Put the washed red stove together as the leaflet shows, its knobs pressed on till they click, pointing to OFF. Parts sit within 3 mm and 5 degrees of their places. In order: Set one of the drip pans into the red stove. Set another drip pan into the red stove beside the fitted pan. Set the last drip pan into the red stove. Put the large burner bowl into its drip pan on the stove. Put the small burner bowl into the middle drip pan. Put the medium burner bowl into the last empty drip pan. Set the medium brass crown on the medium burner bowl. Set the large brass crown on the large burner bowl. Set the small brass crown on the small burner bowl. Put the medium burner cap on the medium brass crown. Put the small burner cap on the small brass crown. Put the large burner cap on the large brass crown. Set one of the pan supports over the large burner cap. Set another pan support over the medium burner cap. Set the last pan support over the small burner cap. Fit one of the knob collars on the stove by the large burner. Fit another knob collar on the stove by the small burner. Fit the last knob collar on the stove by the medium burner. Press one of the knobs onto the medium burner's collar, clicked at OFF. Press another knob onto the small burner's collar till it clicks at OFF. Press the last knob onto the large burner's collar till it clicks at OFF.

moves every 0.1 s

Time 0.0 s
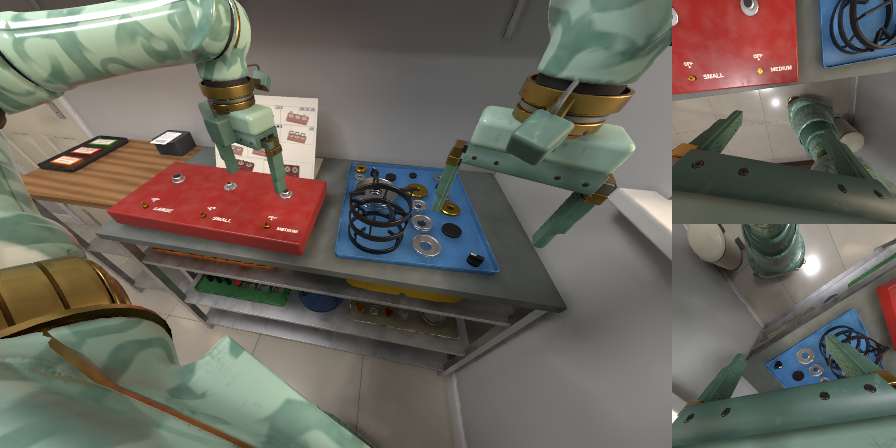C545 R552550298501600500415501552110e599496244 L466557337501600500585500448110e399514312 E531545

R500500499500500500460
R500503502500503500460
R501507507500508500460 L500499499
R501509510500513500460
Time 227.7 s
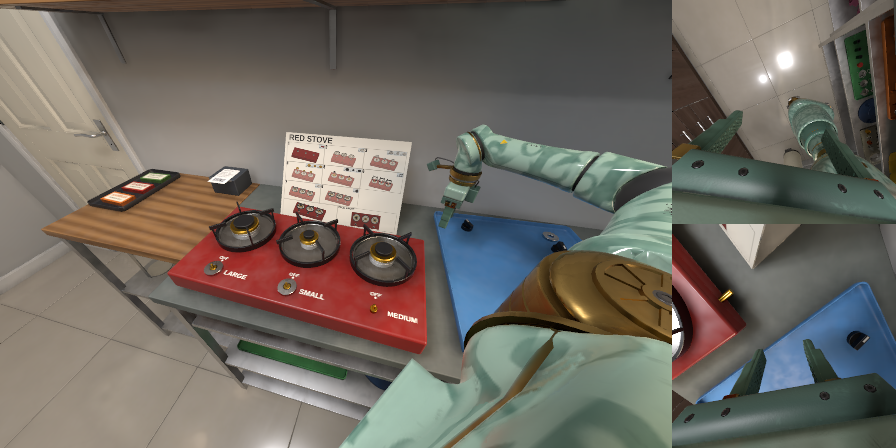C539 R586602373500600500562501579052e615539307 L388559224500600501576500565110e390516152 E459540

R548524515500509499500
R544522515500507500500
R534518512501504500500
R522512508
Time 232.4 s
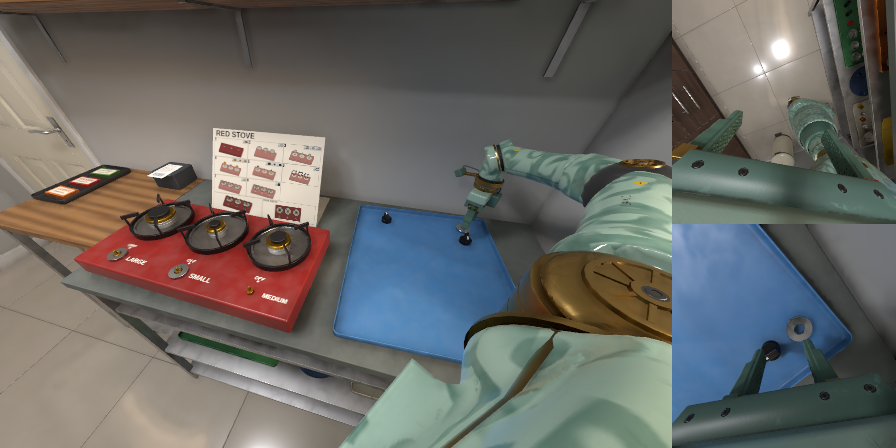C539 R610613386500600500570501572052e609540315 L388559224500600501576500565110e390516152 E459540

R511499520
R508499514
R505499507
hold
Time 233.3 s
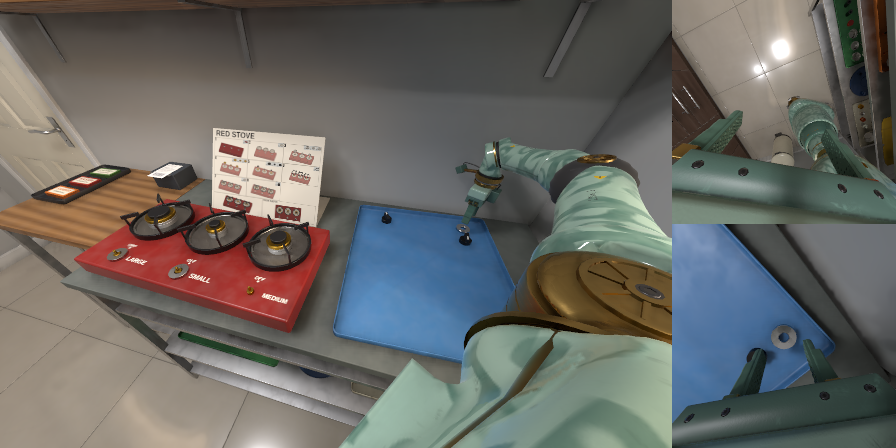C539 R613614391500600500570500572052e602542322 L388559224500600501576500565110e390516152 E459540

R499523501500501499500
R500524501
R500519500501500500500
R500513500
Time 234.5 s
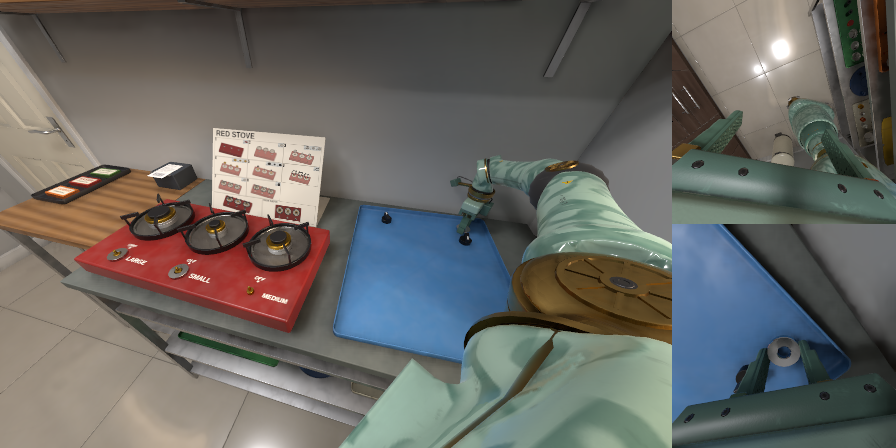C539 R613625392500600500570500571042e598545325 L388559224500600501576500565110e390516152 E459540

R500491500
R498482499
R492474496
R484470493
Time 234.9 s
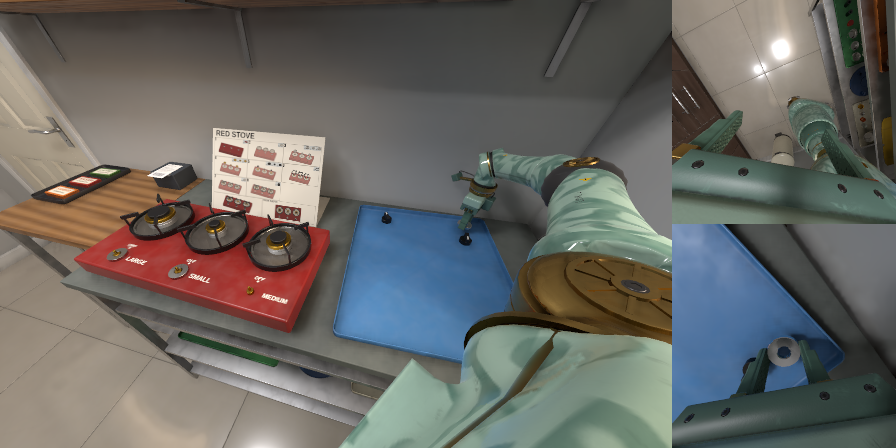C540 R612619391500600501570499571042e602542322 L388559224500600501576500565110e390516152 E459540

R470475487
R457484482499499501500
R450489479
R448490478499499501500
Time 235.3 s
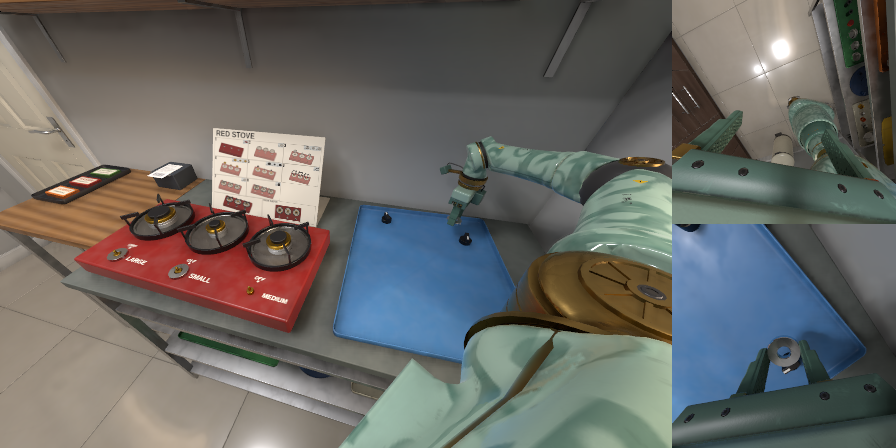C539 R595610385500600501570499572042e609540315 L388559224500600501576500565110e390516152 E459540

R449491477499499500500
R449491476499499500500
R449491476499499501500
R449491476499498501500
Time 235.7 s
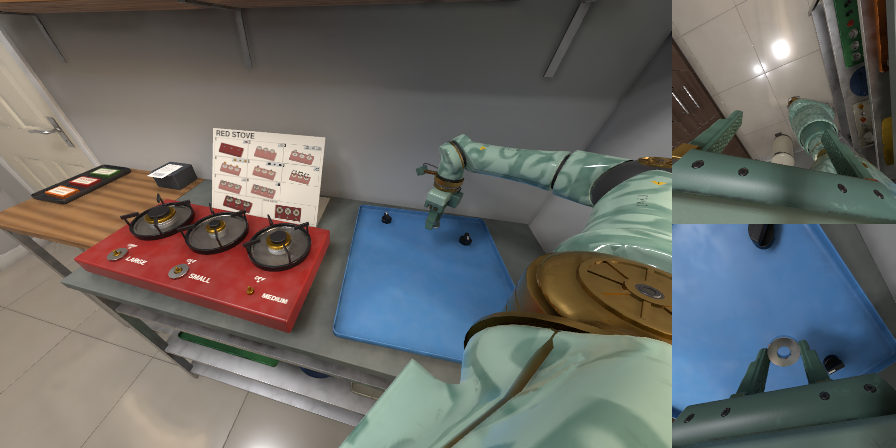C539 R574606375501600501569499573042e610539313 L388559224500600501576500565110e390516152 E459540

R450492475
R450492474499499500500
R450491474499498501500
R450491475
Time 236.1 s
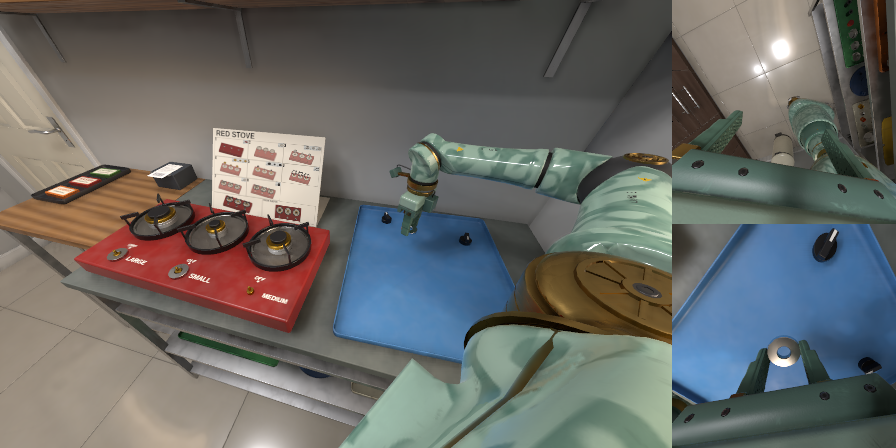C539 R553602365501600501567499574042e607539317 L388559224500600501576500565110e390516152 E459540

R449491476
R449491478499499500500e476499522
R448491480499498500500e471496524 Le501498499
R448491481500498500500
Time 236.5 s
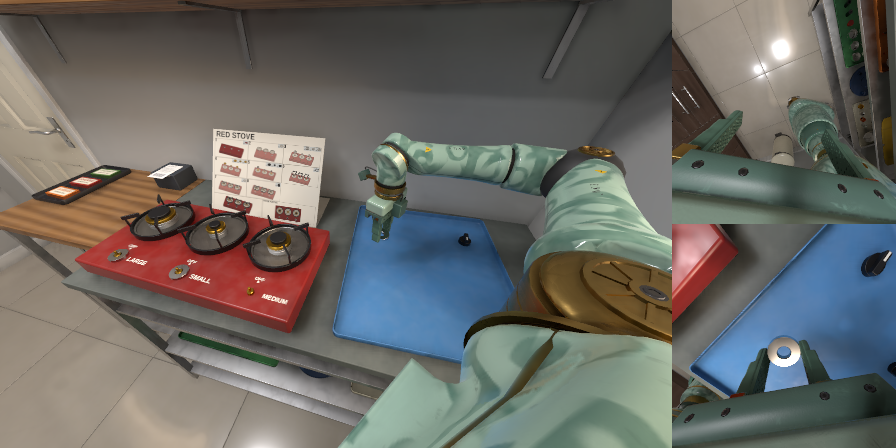C539 R531599356500600500565500576042e597539326 L388559224500600501576500565110e390516152 E459540

R448490481500498500500
R448490480
R449490478499499501500
R451491475500498501500
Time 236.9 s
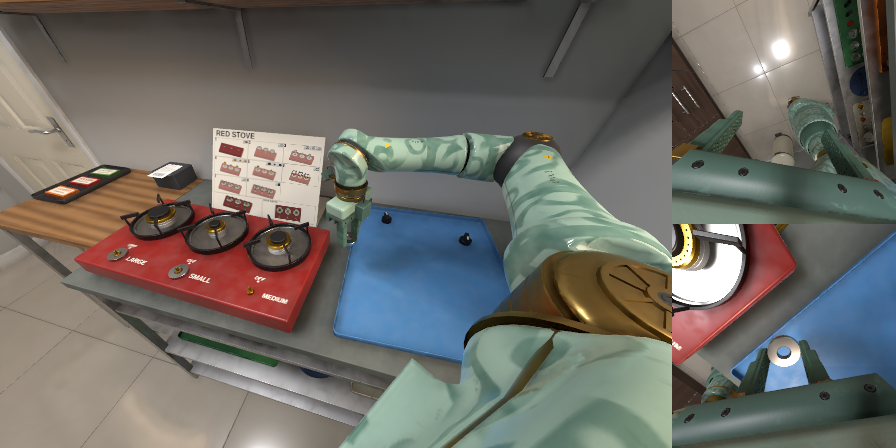C539 R509594347501600500564499577042e580537336 L388559224500600501576500565110e390516152 E459540

R454491472
R455492469e457495511
R455495466499499501500e454496509 Le499503500
R456499465499498501500
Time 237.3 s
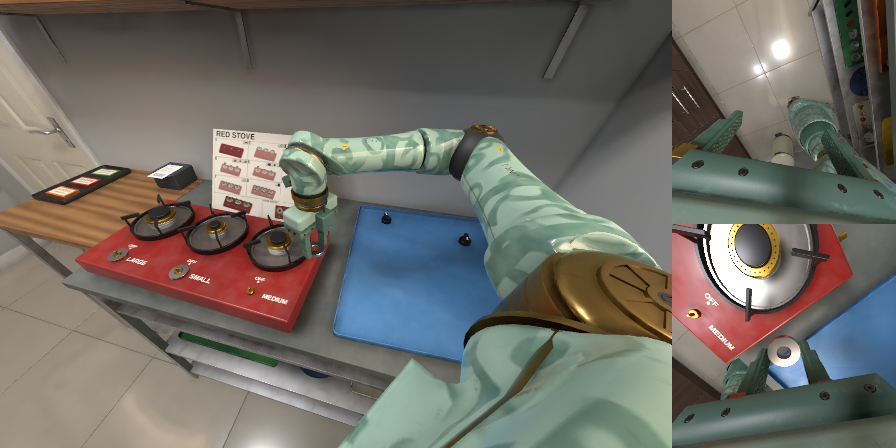C539 R489592335500600500563499578042e561536341 L388559224500600501576500565110e390516152 E459540

R457505466500498500500
R457509468
R458514470500499501500
R461515475
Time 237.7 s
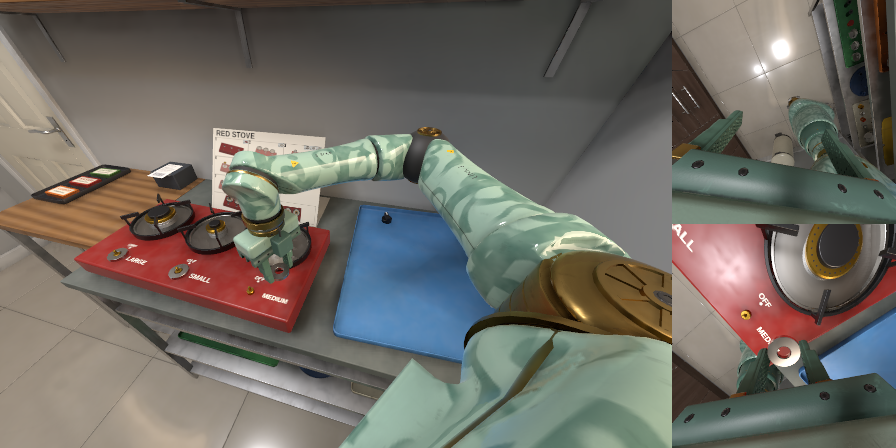C539 R471595321501600500561499579042e540538341 L388559224500600501576500565110e390516152 E459540

R470512482
R480508488
R490504494
hold
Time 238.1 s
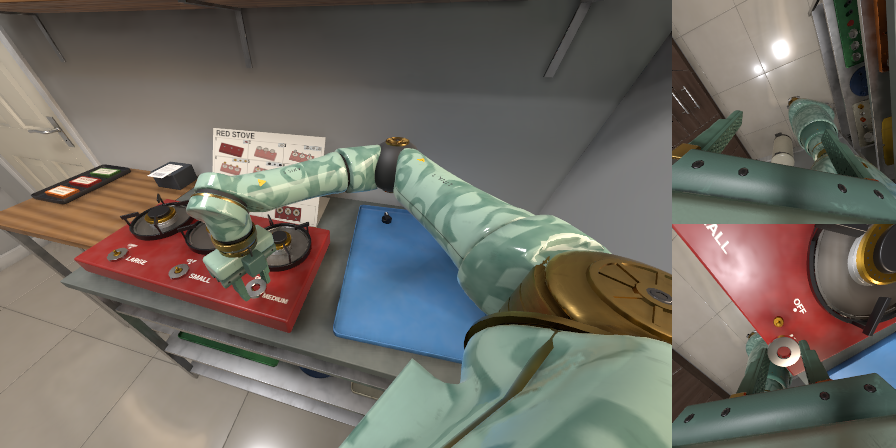C539 R461599315500600500561500579042e530541339 L388559224500600501576500565110e390516152 E459540

hold
hold
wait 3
R501500501
hold
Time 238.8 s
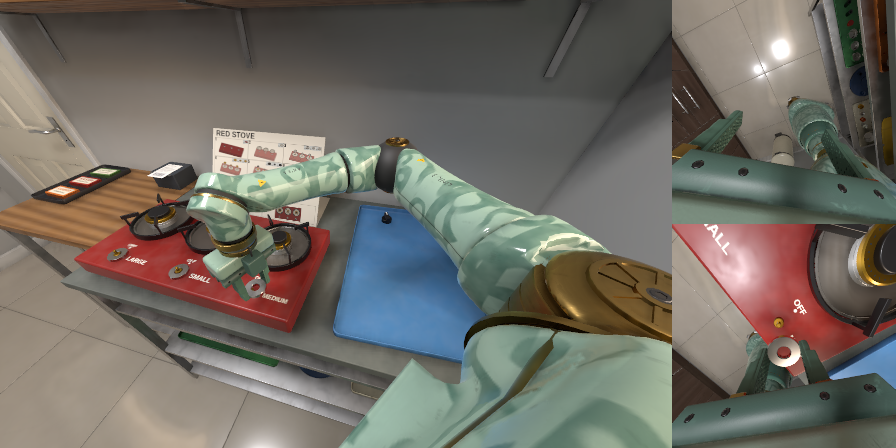C539 R461599315500600500561500580042e530541339 L388559224500600501576500565110e390516152 E459540

hold
hold
R493499504
R486501509
R485510510
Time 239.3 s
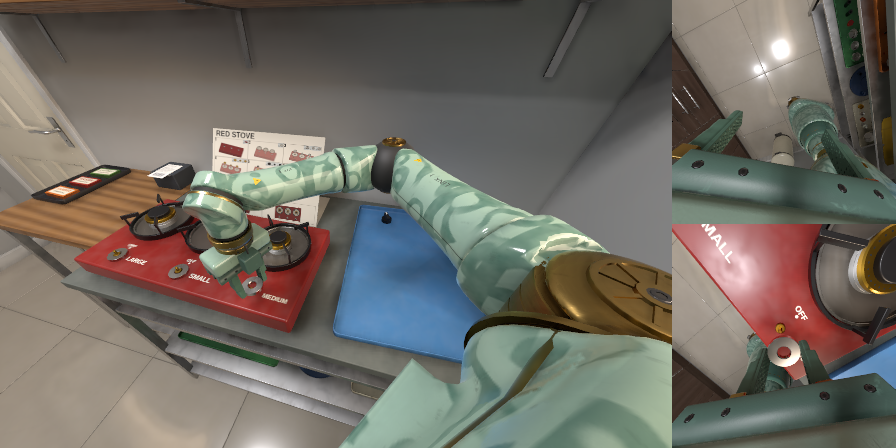C539 R458599317500600500561500580042e528541339 L388559224500600501576500565110e390516152 E459540

R488518509
R494517505
R498514501
R500511500
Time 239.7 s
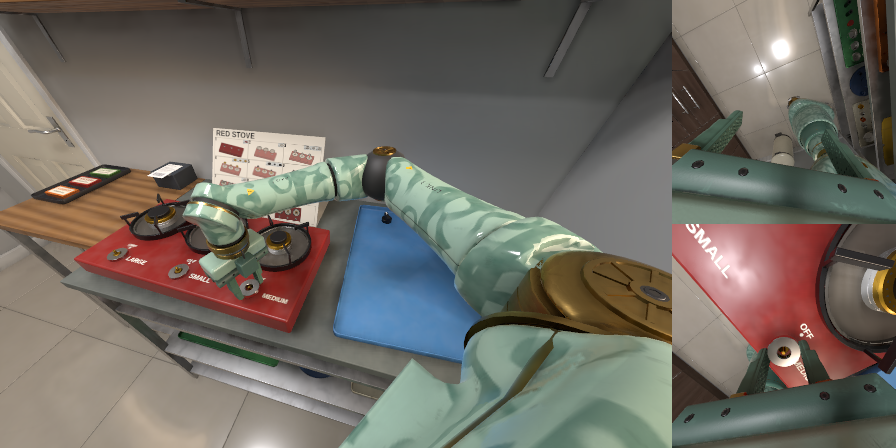C539 R455606319500600500561500579042e525545338 L388559224500600501576500565110e390516152 E459540

R500510500
R501506500
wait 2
R500500500
hold
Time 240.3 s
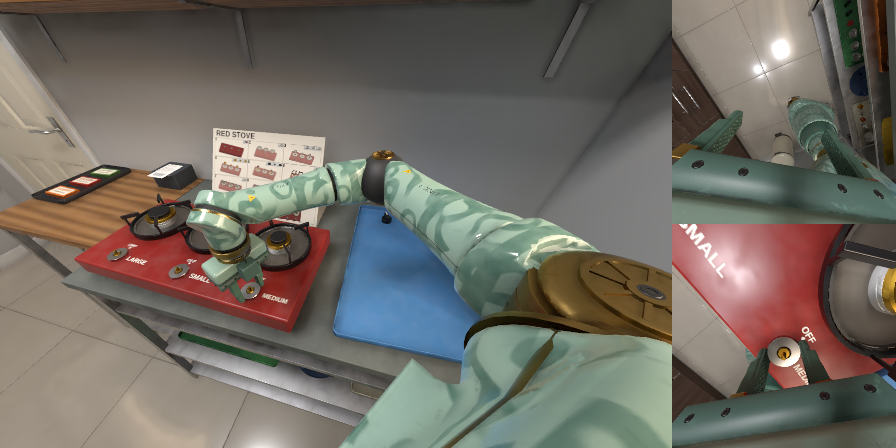C539 R455609320500600500561500580041e525546338 L388559224500600501576500565110e390516152 E459540

hold
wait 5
R500500500500500500510
hold
hold
